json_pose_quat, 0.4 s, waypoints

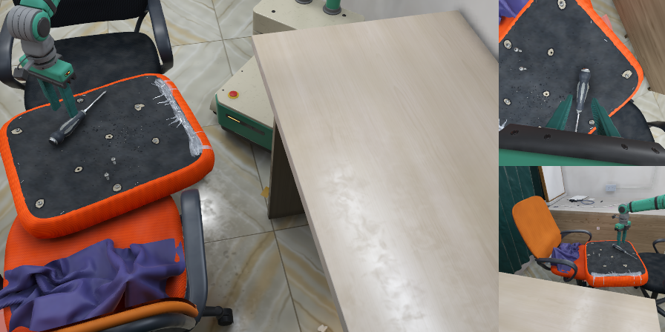R 775 -156 719, 0 0 -100, 13 -99 0, 47. Camera 1284 775 1684, -51 -33 -79, -55 83 1
{"arm": {"position": [0.775, -0.156, 0.719], "rotation": [0.001, 0.998, 0.063, -0.002], "gripper": 0.047}}

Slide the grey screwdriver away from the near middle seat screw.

{"arm": {"position": [0.775, -0.157, 0.708]}}
